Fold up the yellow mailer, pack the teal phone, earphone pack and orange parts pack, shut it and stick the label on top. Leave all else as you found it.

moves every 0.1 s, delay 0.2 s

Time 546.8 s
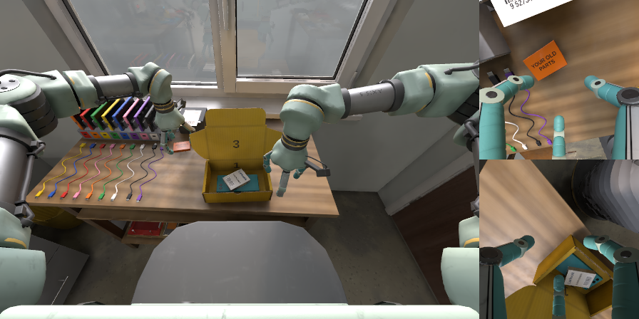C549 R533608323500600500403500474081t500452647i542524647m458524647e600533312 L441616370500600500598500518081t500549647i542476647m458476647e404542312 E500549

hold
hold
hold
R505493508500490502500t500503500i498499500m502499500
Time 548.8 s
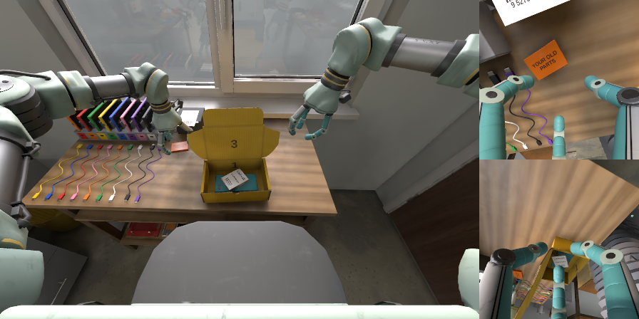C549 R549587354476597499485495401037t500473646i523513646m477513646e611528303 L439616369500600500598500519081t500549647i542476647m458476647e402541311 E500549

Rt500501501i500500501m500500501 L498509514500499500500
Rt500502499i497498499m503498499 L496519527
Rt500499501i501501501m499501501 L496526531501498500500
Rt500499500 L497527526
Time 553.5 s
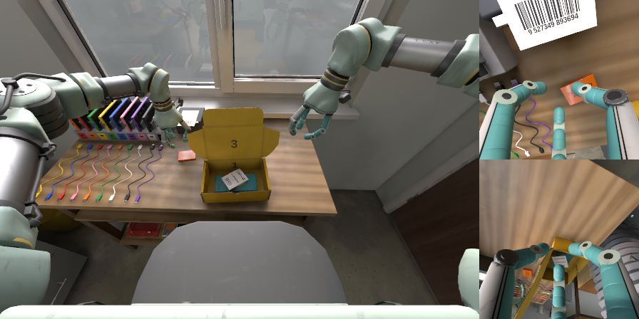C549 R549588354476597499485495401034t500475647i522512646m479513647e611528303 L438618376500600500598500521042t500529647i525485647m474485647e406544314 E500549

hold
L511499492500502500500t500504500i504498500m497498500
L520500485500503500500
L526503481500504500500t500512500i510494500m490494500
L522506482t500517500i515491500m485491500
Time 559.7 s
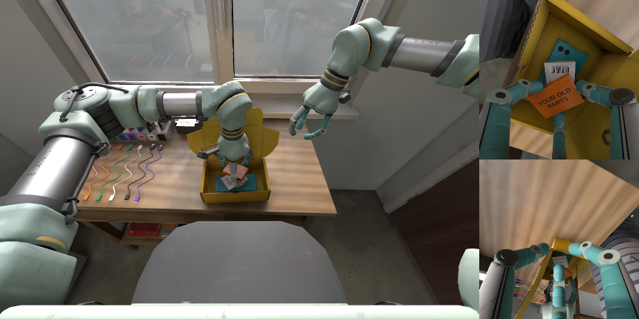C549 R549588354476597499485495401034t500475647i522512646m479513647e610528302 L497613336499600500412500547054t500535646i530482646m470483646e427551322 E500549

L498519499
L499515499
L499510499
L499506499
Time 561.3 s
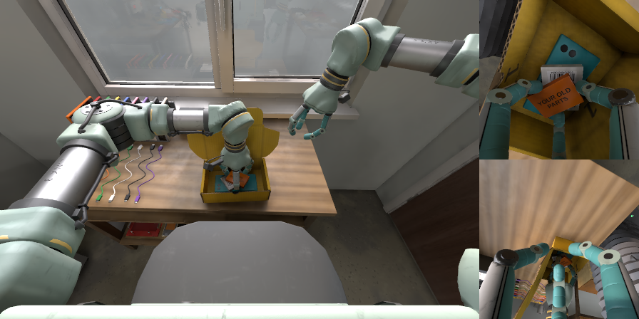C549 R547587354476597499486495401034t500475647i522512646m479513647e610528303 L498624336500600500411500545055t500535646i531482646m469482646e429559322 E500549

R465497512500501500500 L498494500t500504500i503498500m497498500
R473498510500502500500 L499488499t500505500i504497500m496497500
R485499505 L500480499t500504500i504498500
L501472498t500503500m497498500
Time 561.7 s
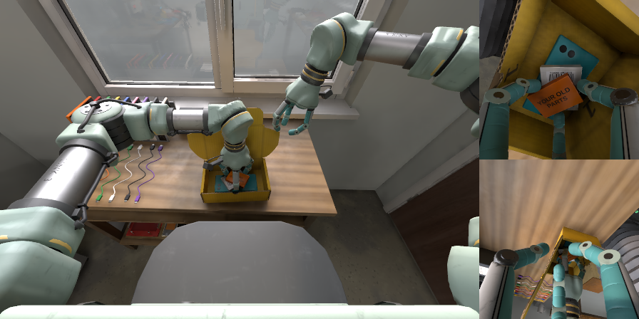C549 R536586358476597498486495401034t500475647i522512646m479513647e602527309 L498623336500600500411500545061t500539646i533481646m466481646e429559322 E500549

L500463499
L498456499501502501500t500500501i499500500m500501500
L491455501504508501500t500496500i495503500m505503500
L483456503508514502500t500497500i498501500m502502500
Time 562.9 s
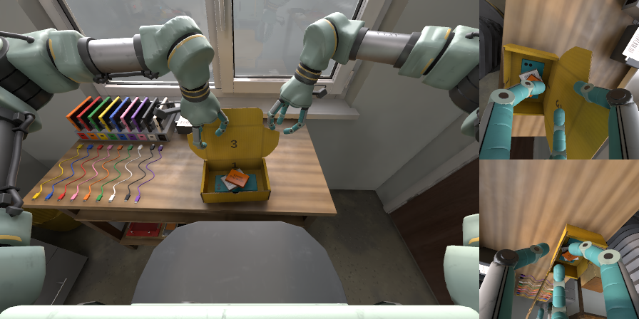C549 R533586359476597499485495401034t500475647i522512646m479513647e598527311 L475583346500598521428486568048t500533646i528484646m472484647e411529313 E500549

L472512520492539488500t500495500i495503500m505503500
L483511513495531490500t500497499i496502499m504502499e491513497
L492505506498519494500t500498500i498501500m502501500
R501498498 Lt500499500
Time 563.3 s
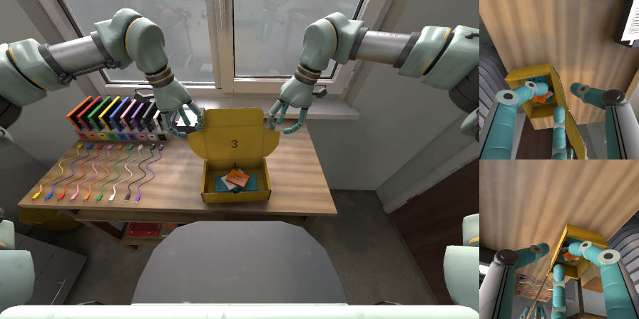C549 R533586359476597499485495401034t500475647i522512646m479513647e599527310 L462585354520598505464503593037t500526647i523487647m477487647e397534306 E500549

hold
hold
hold
hold
hold
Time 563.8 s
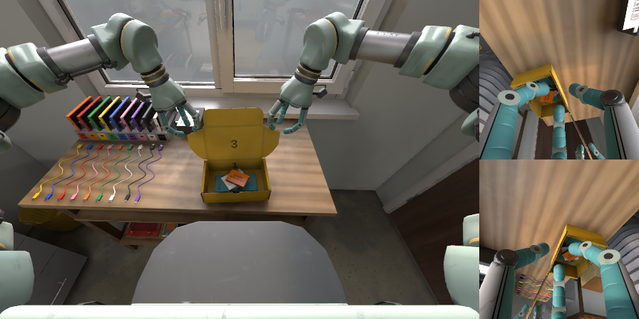C549 R533586359476597499485495401034t500475647i522512646m479513647e599527310 L460586355525597501475505597034t500525646i522487647m479488647e395536306 E500549

L501499499
R501499498
L501499499
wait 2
R495510496t500502500i498499500m501499500 L507511496t500498500i498501500m501501500
R490521494t500504499i496498499m505497498 L512522494500499501500t500497499i496503498m505503498
R490526493t500504500i498499500m503498500 L512526493t500497500i497502500m503502500
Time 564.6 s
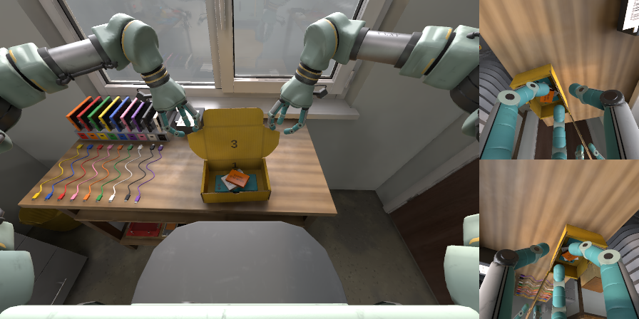C549 R534586359476597499485495401034t500475647i522512646m479513647e599527310 L461586355524597501475505597034t500525646i522487647m479488647e396536306 E500549

R494520494500501500500t500505500i496498500m504497500 L506519495500499500500t500496500i496502500m504502500
R498510495500502500500m503498501 L502510496500498500500m503501501
R499503495500504500500t500505500i497498500m504498500 L500503496501496500500t500496500i496502500m504502500
R500499494501508500500t500505500i496498500m505498500 L501499494501492500500t500496500i496502500m504502500
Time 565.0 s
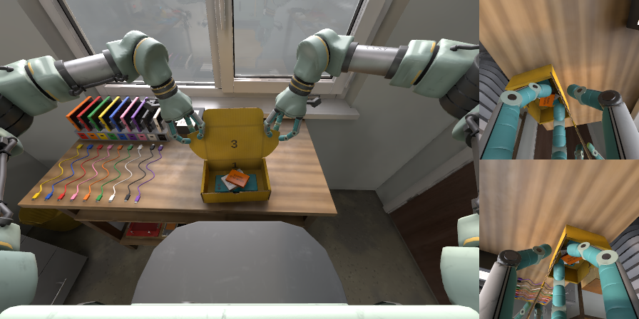C549 R531594357476597499485495401026t500479647i519511646m482510646e599531312 L464593354524597501474505596026t500522646i518489646m482490646e396540307 E500549

R500498493501512500500t500505500i496498500m505497500 L501497492501488500500t500496500i496502500m504503500
R499497491501515500500t500505500i496498500m505497500 L502497491500485500500t500496500i496502500m504503500
R498497490500517500500t500503500i496498500m505497500e503496497 L503497491500483500500t500496500i496503500m504503500
R496497490500518500500t500499500m505497500 L505497490500482500500t500496500i496503500m505503500
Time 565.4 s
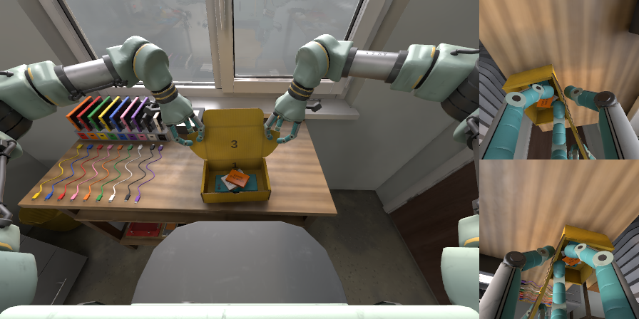C549 R531595356476597501477495403016t500485647i515509646m487508647e600532311 L464594352524597504467504594017t500517646i514491646m486492647e395541306 E500549

R496497490500519500500t500499499i496498500m505496499 L505497490501482500500t500501500i496503500m505503500
R495497490501519500500i496498500m506496499 L506497490501482500500i496503500m505504500
R495497490501519501500i496498500m505496499 L506498491501482499500i496502500m505504499
R494497491501518501500i496497500 L507498492501481499500t500499499i495502500m505504499
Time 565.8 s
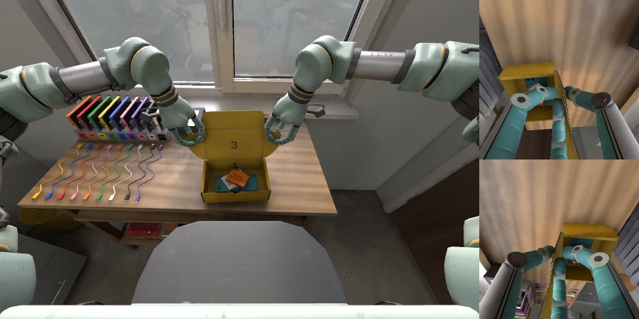C549 R530594353477597506457496410010t500484647i511507646m492506647e602530310 L465594350522597509448504585009t500515647i510494647m491493647e394541305 E500549

R494497492501518501500i496497500 L507497493501481499500t500497499i498501499m502502499
R493497492501518501500i495497499 L508497493501482499500t500493497i495503496m505504496
R492498493501518502500t500505498i495498497m503497498 L509497493501483498500t500489495i490505493m509506493
R491498493501517503500t500509496i491496494m507495495 L509498494501483498500t500488495i488505493m510507493
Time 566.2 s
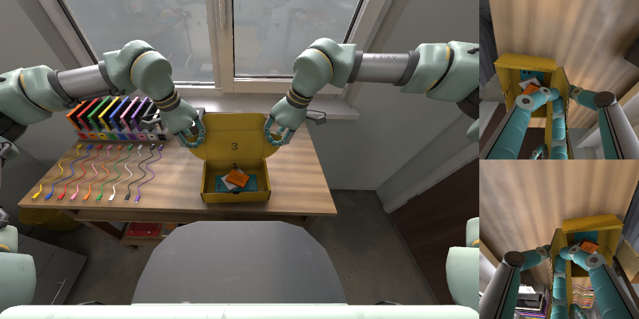C549 R528593350478597512438496421006t500482648i509504648m496504647e602529309 L467593347520597515430503572007t500519648i508496648m495496647e394542305 E500549

R491498495501517503500t500512495i488494492m511493493 L510498496501483498500
R491498495501517503500m510493493 L510498497501483497500
R490498497501517503500t500512495 L511498498502483497500
R489499497501517503500 L511498498502483497500i488502494
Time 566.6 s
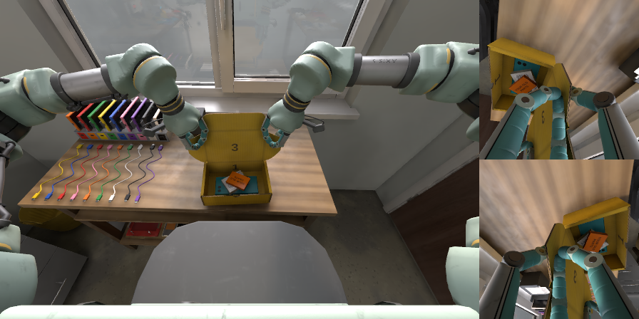C549 R526593349479596518423495436004t500482648i509501647m498502645e602529309 L470593346518596520417504556003t500517647i508499646m498497645e395542306 E500549

R488499497501517503500 L512498498502483497500
R488499497502516503500 L512498498502484497500
R489498497502515503500i487499494m508497495 L511498498502485496500
R492498498501510503500 L509498499
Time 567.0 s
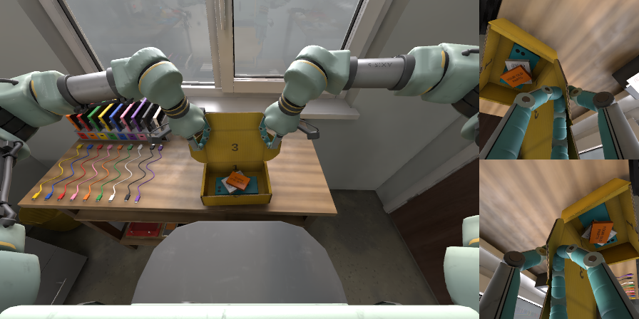C549 R523593348481595523412493454003t500482647i510499646m499499644e600530310 L472593346517595525407506537003t500517647i508501645m497500645e397543308 E500549

hold
L503499500500499500500
L502499499500500500500
L502498499
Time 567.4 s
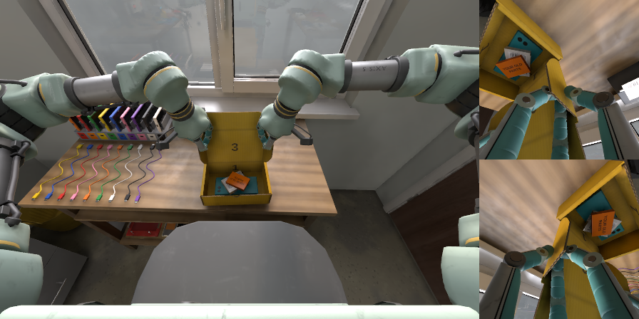C549 R521593348482594527406491467003t500483647i509499646m497499645e599530311 L475593346516594529403509524003t500517647i507501645m496500645e398544309 E500549

R497498499501500500500 L503498499
R495498499501505502500 L505499500501495498500
R492499500501510503500 L508499500502490497500
R490499500501514504500 L510499501502486496500
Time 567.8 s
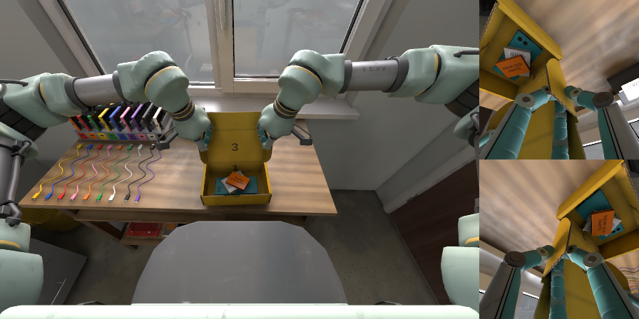C549 R521593348481594527406491467003t500483647i509499646m497499645e599530311 L475593346515594529403509523003t500517647i507501645m496500645e399544309 E500549

R489499501502515504500e490501506 L510499502502485496500
R490500501502513504500e491501505 L509500502502488496500
R492500501502509503500t500509497i491498496m508498496 L508500501501491497500m509503495
R494500500501503502500t500504499i497499499m503500499 L506500500501497498500t500491496i494500497m505500497
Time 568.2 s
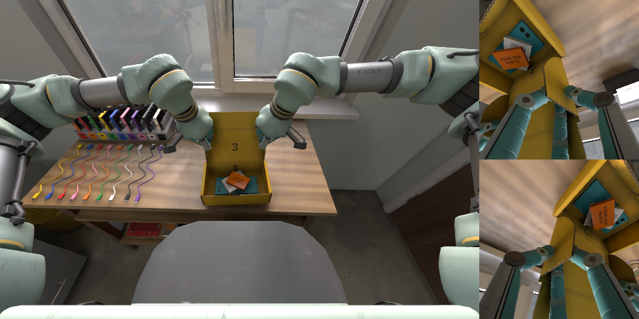C549 R519593348483593531402488481003t500483647i508501646m497499645e597531313 L476593347514593533401512509003t500518647i507500645m496500645e400545311 E500549

R497499499500498501500t500500499i501500500m500501500 L504499499500502499500t500494498i502495500m497495500
R501498499499493501500t500500499i502501500m498502500 L500497498500507499500t500501499i511490501m487490501
R505496499499490502500t500503499i500500499m501501500 L496495498499510498500t500497499i508492502m491493502e488500493
R510492499499486504500t500503499i501500500m500501500 L491492497499514496500t500503498i512491501m485491501
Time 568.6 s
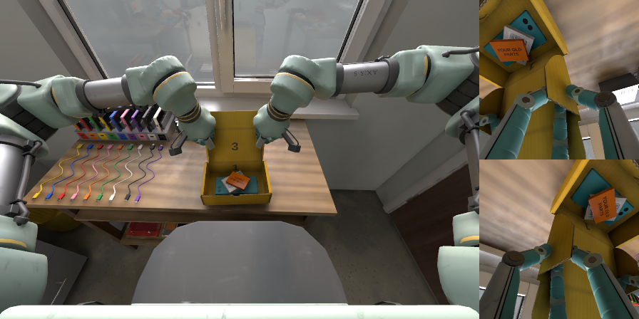C549 R518593349483592534402486489007t500479649i508501646m496499646e596530313 L477593347513593535401514501005t500520648i507499645m495499645e402545311 E500549

R514487499499484506500t500498499i506504500m494504500 L487487498500517494500i507495501m487493501
R517478502500482509500t500493497i511508500m485510500 L483477501501519491500t500502498i505497500m487494500
R520471507501481511500t500499498i504505500m491507501 L480471506502519489500t500502498i503498500m489495500
R527477512501481515500t500494499i508508500m488510501 L473477510502518486500t500503499i503499500m495498500
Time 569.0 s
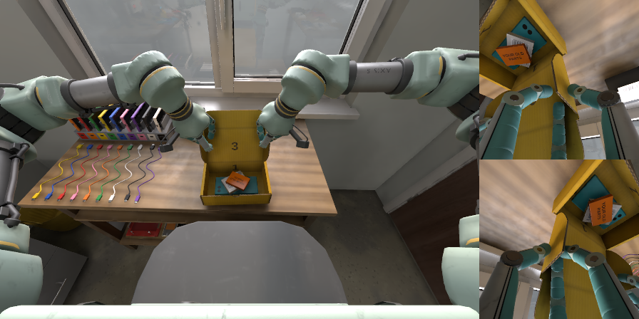C549 R520591349475592530405482476010t500478648i511502646m495500646e602532310 L475591346522592532403518515027t500523647i518489646m482489646e396546307 E500549

R533489516500482517500t500497500i506505500m492506501 L467489513502518483500t500504500i504498500m499499500
R534501516499483517500i507505500m492506500 L465501513500517483500t500502501m502501500
R530505515499483515500t500500501i505504500m494504500 L468505513500517485500t500502501
R522506512499483511500t500501500 L477506510499517489500
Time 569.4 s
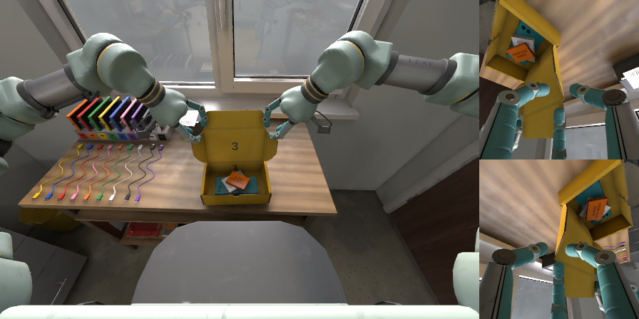C549 R528584352455587522416468456032t500472646i519510646m481510646e614537303 L467583349542587527412531536038t500526645i522487646m474485646e384549299 E500549

R515508508497483507500 L485508507498517493500
R506511505495482503500 L494511504496517497500
R499515503493481500500 L500515503493518500500
R495520502491480497500 L504519502490519502500
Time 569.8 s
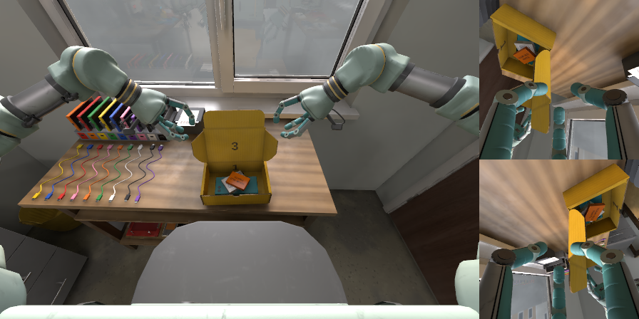C549 R536586357440579510432456441040t500472647i524514646m476514646e620545299 L459585353559579515427544552040t500528646i524486647m476486646e379556292 E500549

R494522501489481495500 L506521502488519504500
R495516500491487495500 L505516500491514503500
hold
R500500498499498499500 L500501498499502501500
